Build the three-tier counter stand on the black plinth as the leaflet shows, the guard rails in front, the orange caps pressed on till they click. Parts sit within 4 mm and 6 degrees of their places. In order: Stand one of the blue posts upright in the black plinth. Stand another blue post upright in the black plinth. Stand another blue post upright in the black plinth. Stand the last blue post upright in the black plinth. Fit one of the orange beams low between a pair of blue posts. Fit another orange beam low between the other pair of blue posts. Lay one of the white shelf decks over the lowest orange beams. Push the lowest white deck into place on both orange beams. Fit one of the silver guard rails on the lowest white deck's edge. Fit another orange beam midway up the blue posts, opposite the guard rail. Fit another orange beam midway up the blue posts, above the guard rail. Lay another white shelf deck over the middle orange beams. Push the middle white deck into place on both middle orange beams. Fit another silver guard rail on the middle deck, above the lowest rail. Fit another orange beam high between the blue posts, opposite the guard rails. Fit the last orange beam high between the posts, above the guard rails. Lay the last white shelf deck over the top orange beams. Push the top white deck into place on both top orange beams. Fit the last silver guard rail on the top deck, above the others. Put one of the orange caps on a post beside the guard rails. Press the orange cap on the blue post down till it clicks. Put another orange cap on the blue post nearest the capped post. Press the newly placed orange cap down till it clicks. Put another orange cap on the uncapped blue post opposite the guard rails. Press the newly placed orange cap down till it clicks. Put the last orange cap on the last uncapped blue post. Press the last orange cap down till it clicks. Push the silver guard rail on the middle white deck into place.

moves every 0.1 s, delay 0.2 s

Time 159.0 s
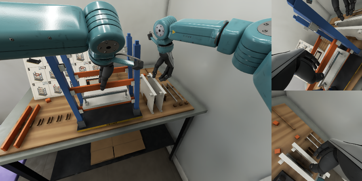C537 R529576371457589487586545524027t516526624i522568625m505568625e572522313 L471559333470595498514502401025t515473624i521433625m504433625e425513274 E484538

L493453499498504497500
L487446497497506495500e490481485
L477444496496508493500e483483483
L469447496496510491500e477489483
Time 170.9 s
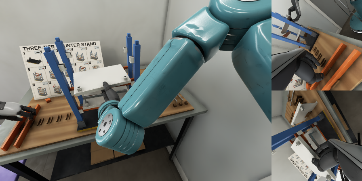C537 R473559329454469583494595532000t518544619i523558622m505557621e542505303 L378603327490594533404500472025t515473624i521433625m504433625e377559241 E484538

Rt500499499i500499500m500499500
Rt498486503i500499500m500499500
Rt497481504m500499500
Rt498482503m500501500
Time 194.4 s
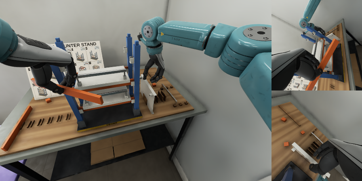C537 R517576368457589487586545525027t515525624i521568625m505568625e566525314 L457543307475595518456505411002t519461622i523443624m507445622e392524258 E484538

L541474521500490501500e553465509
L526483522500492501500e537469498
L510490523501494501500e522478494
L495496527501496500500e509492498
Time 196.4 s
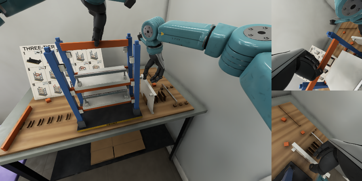C537 R517576368457589487586545525027t515525624i521568625m505568625e566525314 L466529352468595498517503401002t519461622i523443624m507445622e444508274 E484538

L496499499 B500497500
L494500498 B500494500
L492500498 B500491500
L490500497 B500488500
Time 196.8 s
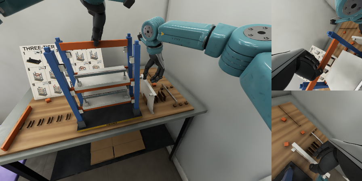C537 R517576368457589487586545525027t515525624i521568625m505568625e566525314 L465529352468595498516504401002t519461622i523443624m507445622e443508274 E484538

L487499496e486495497 B500487500
L487500496 B500486500
L487500496 B500486500
L487500497 B500487500
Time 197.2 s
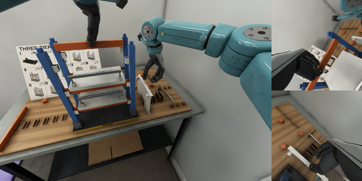C537 R517576368457589487586545525027t515525624i521568625m505568625e566525314 L461529351468595498516504401002t519461622i523443624m507445622e437508274 E484538

L489499497 B500489499
L491500497 B500492499
L494500498 B500494500
L496500499
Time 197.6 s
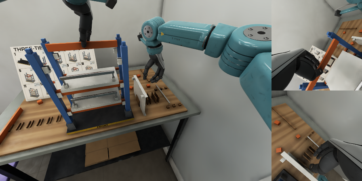C537 R517576368457589487586545525027t515525624i521568625m505568625e566525314 L455529349468595498516504401002t519461622i523443624m507445622e431507272 E484538

hold
hold
hold
hold
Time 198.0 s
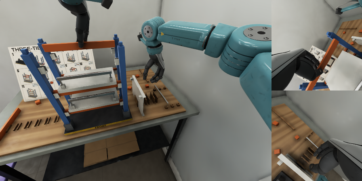C537 R517576368457589487586545525027t515525624i521568625m505568625e566525314 L454529349468595498516504401002t519461622i523443624m507445622e429507272 E484538

L500500501499501499500
L499500502497502498500
L499501502497502498500
L499501503497502498500
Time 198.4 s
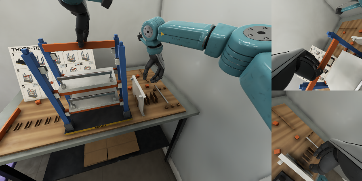C537 R517576368457589487586545525027t515525624i521568625m505568625e566525314 L454529349469595498516503401002t519461622i523443624m507445622e429508272 E484538

L500501504498503498500
L502500505499504499500
L502500505500504500500
L502500505501504500500
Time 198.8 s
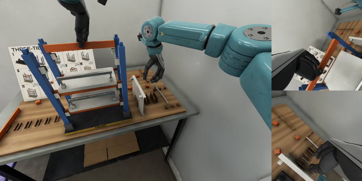C537 R517576368457589487586545525027t515525624i521568625m505568625e566525314 L453530350472596495513498401002t519461622i523443624m507445622e431508273 E484538

L499501507501504500500
L496503509500504500500
L494503506
L494502501
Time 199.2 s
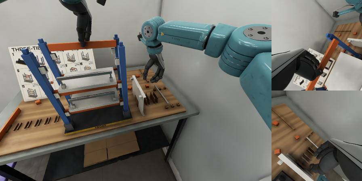C537 R517576368457589487586545525027t515525624i521568625m505568625e566525314 L454530353471596497506499400002t519461622i523443624m507445622e431509274 E484538

L495500500500498500500
L497500503500496500500
L499501506500494500500
L499502507500494500500
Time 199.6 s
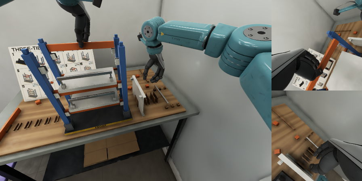C537 R517576368457589487586545525027t515525624i521568625m505568625e566525314 L451531354472596497506498400002t519461622i523443624m507445622e431510274 E484538

L500502504500496500500
L501502502
hold
hold
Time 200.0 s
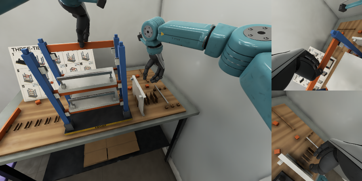C537 R517576368457589487586545525027t515525624i521568625m505568625e566525314 L451532356472596495513498401002t519461622i523443624m507445622e436511275 E484538

hold
L500500500
hold
L500502500
L500504500
L500505500
L500505500
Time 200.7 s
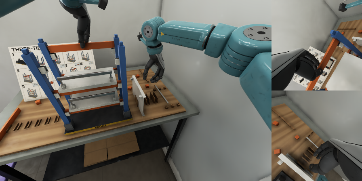C537 R517576368457589487586545525027t515525624i521568625m505568625e566525314 L451532357472596495513498401002t519461622i523443624m507445622e436511275 E484538

L500506500
L500507500
L500507500
L500506500
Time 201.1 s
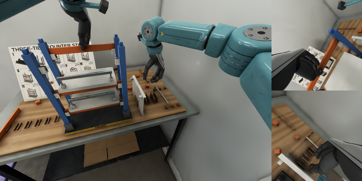C537 R517576368457589487586545525027t515525624i521568625m505568625e566525314 L451535357472596495513498401002t519461622i523443624m507445622e434512275 E484538

hold
L500501499
hold
L500500500
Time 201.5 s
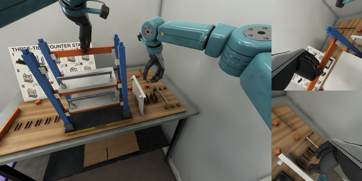C537 R517576368457589487586545525027t515525624i521568625m505568625e566525314 L451537357472596495513498401002t519461622i523443624m507445622e433513276 E484538

hold
Lt501484493i499508497m499507496
Lt500495498i500503499m500502499
Lt500501500i500499500m500499500
Lt500501500i500499500m500499500
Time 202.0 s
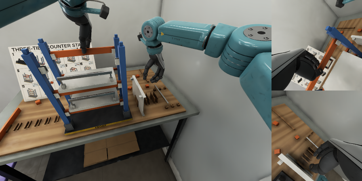C537 R517576368457589487586545525027t515525624i521568625m505568625e566525314 L451537357472596495513498401003t519461623i523443624m507445622e432513276 E484538

Lt500501500i500498500m500498500
Lt500502500i500498500m500498500
Lt499507500i500494500m500494501
Lt498509501i499493501m499492502
Lt497507501i499495501m498493502
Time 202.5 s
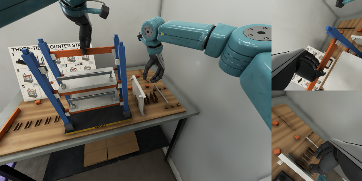C537 R517576368457589487586545525027t515525624i521568625m505568625e566525314 L451537357472596495513498401008t519464623i523440624m507442622e432513276 E484538

Lt497504501
Lt498502501i499499500m499498501
hold
L500499500
L500494500m499499500
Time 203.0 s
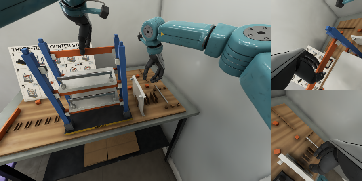C537 R517576368457589487586545525027t515525624i521568625m505568625e566525314 L451537357472596495513498401025t515473624i521433625m505434625e432513276 E484538

L500486499500500501500
L499476498503498503500
L494468495506494506500
L481467486511489510500e487479486
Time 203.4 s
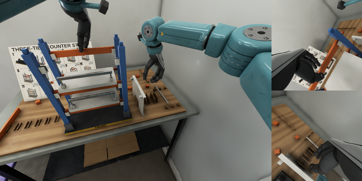C537 R517576368457589487586545525027t515525624i521568625m505568625e566525314 L451533356471596495514499401025t515473625i521433625m504433625e434512275 E484538

L467471477515485514500t500501500
L455482470518484514500
L450492469520485512500
L447503470520487509500
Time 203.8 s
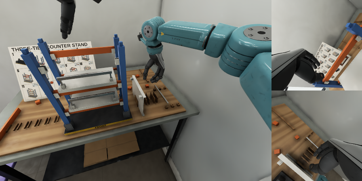C537 R517576368457589487586545525027t515525624i521568625m505568625e566525314 L438519348454588507531524408026t515474624i521433625m504433625e424503268 E484538

L446510471519489506500e447505471
L446516473518491501500e448512469
L446521475517494496500e449519467
L446527479513496490500e450526464
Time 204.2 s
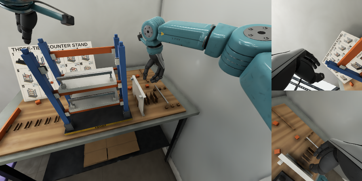C537 R517576368457589487586545525027t515525624i521568625m505568625e566525314 L418521338444580522540549423026t515474625i521433625m504433625e406504259 E484538

L447530482509498485500e455530462
L449534485504499480500e461533462
L451537488500498477500e469532465
L453541490496495475500e479526473
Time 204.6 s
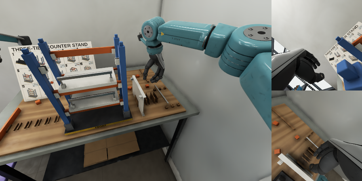C537 R517576368457589487586545525027t515525624i521568625m505568625e566525314 L396533329456583533553554435026t515474625i521433625m504433625e385514243 E484538

L456545493492492475500e487521483
L460547496490487477500e494515495
L464549497489483480500
L469549498490478484500
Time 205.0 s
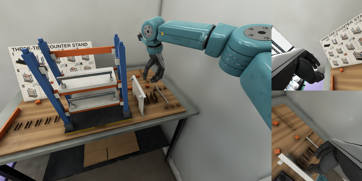C537 R517576368457589487586545525027t515525624i521568625m505568625e566525314 L377551325486596524574527438026t515474625i521433625m504433625e375525231 E484538

L473550498490475488500
L477550499491473492500
L480550499493472496500e511510528
L483550498494471499500
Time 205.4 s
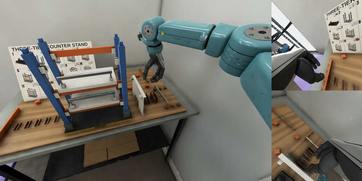C537 R517576368457589487586545525027t515525624i521568625m505568625e566525314 L365572323503600508593500464026t515474625i521433625m504433625e376531236 E484538

L485549497495471501500
L489545498497474502500
L493537499498477503500
L497525498499484503500
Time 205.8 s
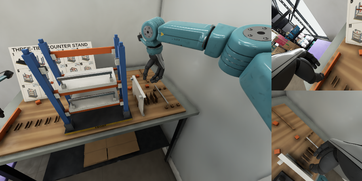C537 R517576368457589487586545525027t515525624i521568625m505568625e566525314 L358594322504600501600496506026t515474625i521433625m504433625e381537248 E484538

L499514499499490502500
L500505500500495501500
hold
hold
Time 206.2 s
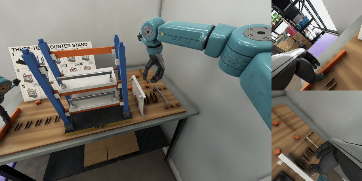C537 R517576368457589487586545525027t515525624i521568625m505568625e566525314 L356603322500600500596500527026t515474625i521433625m504433625e386544256 E484538

L500500500
L500501500
L500506500
L500512499
L500515499
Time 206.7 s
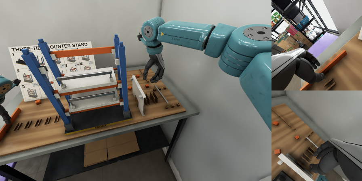C537 R517576368457589487586545525027t515525624i521568625m505568625e566525314 L357604322500600500596500528026t515474625i521433625m504433625e386544256 E484538

L500514499
L500509500
hold
hold
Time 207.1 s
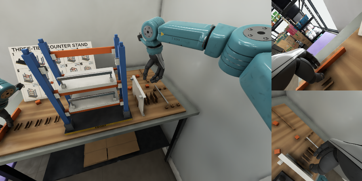C537 R517576368457589487586545525027t515525624i521568625m505568625e566525314 L357609321500600500596500528026t515474625i521433625m504433625e386547256 E484538

L500500500
Lt500492500i500506500m500506501
Lt502484497i500512496m500511495
Lt503477492i501512496m501511495
Lt504477491i500511496m501511495
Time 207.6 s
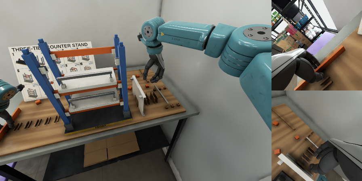C537 R517576368457589487586545525027t515525624i521568625m505568625e566525314 L357610322500600500596500528013t516467624i521439624m504438624e386547256 E484538

Lt503478489i500511495m501510494
Lt503479489m501510494
Lt502479489m500510494
Lm500510494
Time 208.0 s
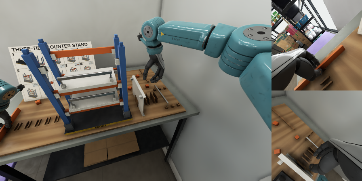C537 R517576368457589487586545525027t515525624i521568625m505568625e566525314 L357610321500600500596500528003t518460622i523442623m505443621e386547257 E484538

hold
hold
L500493500
L500486500
L500479500499502500500e498488497
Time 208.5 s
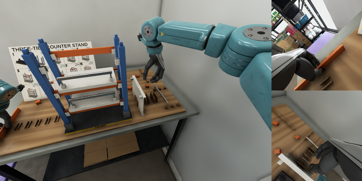C537 R517576368457589487586545525027t515525624i521568625m505568625e566525314 L357610321500600500596500528002t518460621i523442623m506443621e386547256 E484538

L503475498499505501500e495485494
L510470491498512502500e487481482
L519465483498519503500e481478471
L528462476497525503500
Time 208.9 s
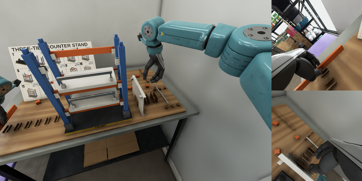C537 R517576368457589487586545525027t515525624i521568625m505568625e566525314 L358601321499600499597501522002t518460621i523442622m506443621e383541252 E484538

L534460472497528502500
L537461472497530500500
L538462473497530499500
L540463474499530498500
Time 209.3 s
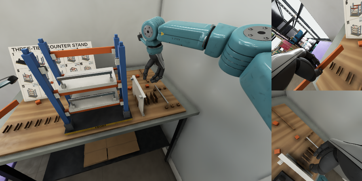C537 R517576368457589487586545525027t515525624i521568625m505568625e566525314 L368587312494600498599505491002t518460621i523442622m506443621e377534240 E484538

L543464475500530496500
L545465478501530495500e495490471
L547465481502530495500e497492478
L550465484503530496500e499491484
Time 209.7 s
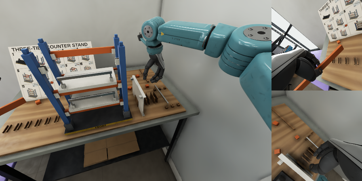C537 R517576368457589487586545525027t515525624i521568625m505568625e566525314 L385571301495600499586503449002t518460621i523442622m506443620e372531225 E484538

L552466489503529496500
L554467496503528498500
L556469502503527499500
L557471509502523501500
